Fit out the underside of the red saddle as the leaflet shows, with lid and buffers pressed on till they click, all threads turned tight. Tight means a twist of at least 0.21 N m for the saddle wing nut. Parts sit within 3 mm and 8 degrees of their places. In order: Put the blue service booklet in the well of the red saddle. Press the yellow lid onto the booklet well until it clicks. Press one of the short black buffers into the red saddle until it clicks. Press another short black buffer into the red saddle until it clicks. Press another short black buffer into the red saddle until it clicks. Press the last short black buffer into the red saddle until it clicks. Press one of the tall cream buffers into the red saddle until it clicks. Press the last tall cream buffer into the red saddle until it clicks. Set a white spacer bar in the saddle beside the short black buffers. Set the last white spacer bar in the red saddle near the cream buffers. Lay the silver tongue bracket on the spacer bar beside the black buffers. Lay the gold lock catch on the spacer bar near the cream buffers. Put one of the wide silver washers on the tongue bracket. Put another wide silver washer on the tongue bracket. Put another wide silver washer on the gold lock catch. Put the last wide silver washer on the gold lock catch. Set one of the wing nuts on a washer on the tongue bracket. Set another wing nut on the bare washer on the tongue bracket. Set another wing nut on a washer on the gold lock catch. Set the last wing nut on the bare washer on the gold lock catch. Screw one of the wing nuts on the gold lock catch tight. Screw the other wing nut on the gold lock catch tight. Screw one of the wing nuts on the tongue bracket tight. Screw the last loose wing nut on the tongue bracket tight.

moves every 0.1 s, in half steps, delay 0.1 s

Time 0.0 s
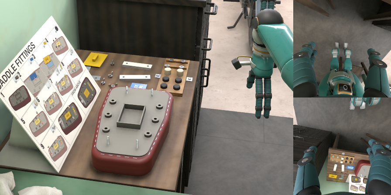C534 R590656625501600500506500400126t500425646i512574647m488574647e650617665 L576691541501600500494500600126t500575645i512426647m488426647e593643469

hold
R500492500e508488495 L500492500
R502476500500500502500e520462484 L502476500500500502500e498500502
R504458500e531436474 L502458500e498494504
R504446500500500502500e535422468 L502446500500500502500e503478508
R504444500e531420466 L500442500e507466507
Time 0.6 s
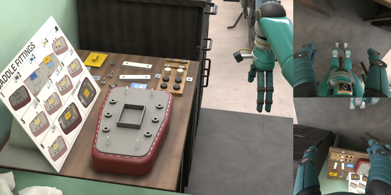C534 R591649625500600500506500400126t500425646i512574647m488574647e654609661 L576684541500600500494500600126t500575645i512426647m488426647e593642469

R502452500e525426469 L500450500e511464507
R498460500e521430470 L500460500e513466507
R496468500e513436474 L500470500e513472507
R494484499500500498500e502446486 L498488500500500498500e513482505
R494502499 L496504500500500496500e506498503
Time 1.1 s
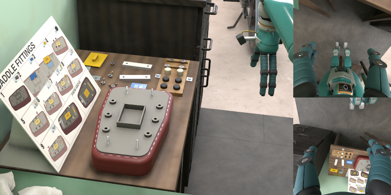C534 R591638625500600500506500400126t500425646i512574647m488574647e660590653 L576672541499600500494500600126t500575645i512426647m488426647e596632471

R494508501 Le500508500
hold
L500492500
hold
hold
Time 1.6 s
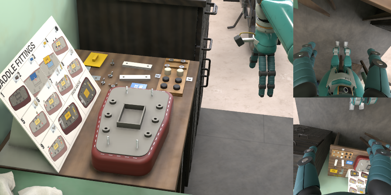C534 R590639625501600500506500400126t500425646i512574647m488574647e659586652 L576674541501600500494501600126t500575645i512426647m488426647e596633472

R500498502
R501498508500502502500
R502496516498504502500
R501496524496504504500
R501496530497506506500
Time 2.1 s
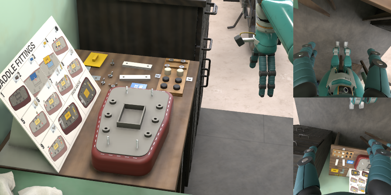C534 R591638627499600499504499400126t500425646i512574647m488574647e660587654 L576673541501600500494501600126t500575645i512426647m488426647e596633472

R502498536497506506500e518512520
R502500538497508506500
R501504542495508507500
R501506546495508507500
R501510548493508507500
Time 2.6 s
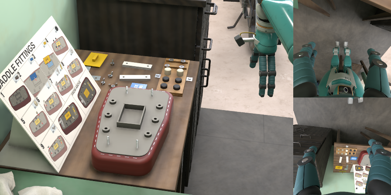C534 R591639637493600495498495400126t500425646i512574647m488574647e665591661 L576673541501600500494500600126t500575645i512426647m488426647e596633472

R499516546493508509500
R497522545493506507500e515538541
R494526541490506505500e509544541
R492532535490504505500e502548540
R489538527492500505500e496550539
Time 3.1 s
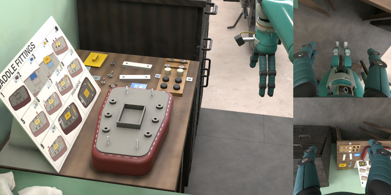C534 R590643648487598489493487401126t500425646i512574647m488574647e669601671 L576673541501600500494500600126t500575645i512426647m488426647e596632472

R484540520492498505500e490550535
R479544510492498503500e481550532
R476548501494494501500e471550529
R471544491496492502500e466548524
R468544479498490502500e460544519
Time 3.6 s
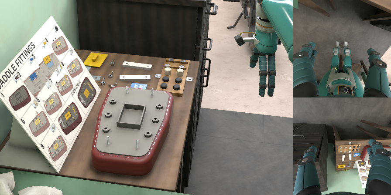C534 R585655651484597481495480402126t500425646i512574647m488574647e665615681 L576673541501600500494500600126t500575645i512426647m488426647e596632472

R466542469500486502500e453538513
R466538464500486502500e449530508
R465538456502486500500
R466538449504488498500
R470538445504490496500e443512490
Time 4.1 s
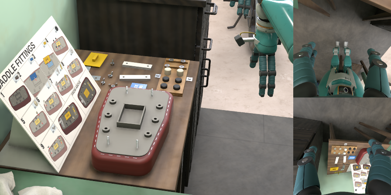C534 R575667641486597479509480402126t500425646i512574647m488574647e652625684 L576673541501600499494501600126t500575645i512426647m488426647e596632472

R474536443506492495500e442502484
R478534442506494495500e443496480
R484536445505498491500e447494478
R489534453507500491500e453490477
R493530458507502493500e457486475
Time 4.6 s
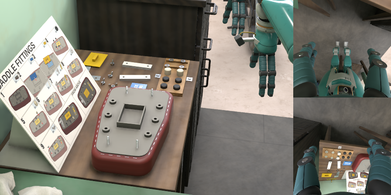C534 R569676628492598483513484402126t500425646i512574647m488574647e636626679 L576673541501600499494501600126t500575645i512426647m488426647e596632472

R496526464507504493500e465482476
R499526470509504493500e467482475
R499522476510504495500e471484477
R498516480510504497500e477482478
R500516486510504495500e480484480
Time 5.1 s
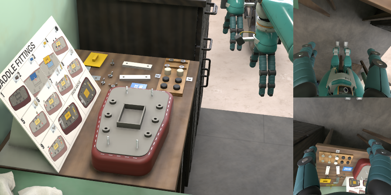C534 R568683618498600492509492401126t500425646i512574647m488574647e627621673 L576673541501600500494501600126t500575645i512426647m488426647e596632472

R501510488508502497500e484484482
R499506492506502499500e490482485
R502510496506502499500e491488487
R500504498504502500500
R500502498
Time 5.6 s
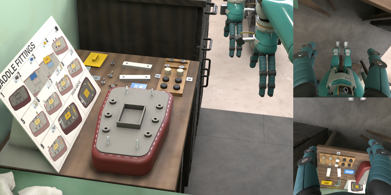C534 R569686616500600499506499400126t500425646i512574647m488574647e623617668 L576673541501600500494501600126t500575645i512426647m488426647e596632472

hold
hold
B501500500
B508500500
B519500500
B532499500
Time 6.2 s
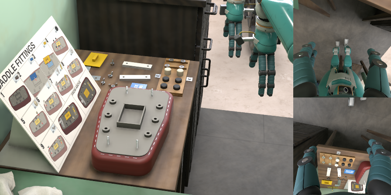C534 R567686616499600499506499400126t500425646i512574647m488574647e621617668 L575673541501600499494501600126t500575645i512426647m488426647e595632472

B543499500
B552499500
B558500501
B563500501
B565499500
